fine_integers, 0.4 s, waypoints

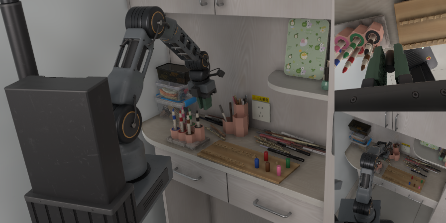R 546 -107 179, 12 -6 -99, -39 -92 1, 15. Base. Camera -865 -592 776, 84 39 -38, 37 -92 -11
54604,-10733,17867,30394,-6189,2051,1461,0,0,0

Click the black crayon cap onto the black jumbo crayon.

56214,-6529,17680,30430,-6178,2068,0,24,0,-3
